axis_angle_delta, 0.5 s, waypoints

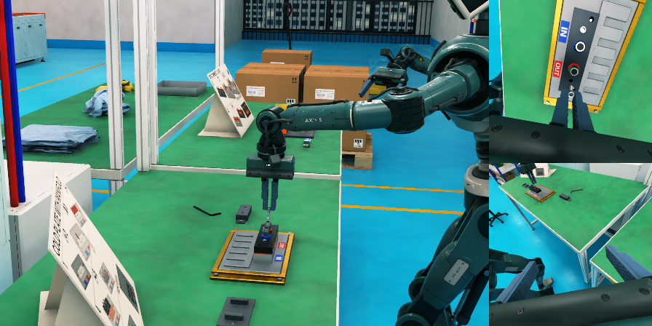R 365 -287 270, 29 77 -57, 94 -35 0, 110. L 443 533 115, 1 -1 -100, 97 24 1, 8. Base. Camera -86 1964 626, 37 -89 -26, -92 -39 2

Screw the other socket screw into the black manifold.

right position: 0.0 0.0 0.0; rotation: 0.23 0.97 -0.08 0.1
left position: -0.2 0.3 -1.1; rotation: 0.37 0.12 0.92 0.5; gripper: 0.0
base: 0.0 0.0 0.0
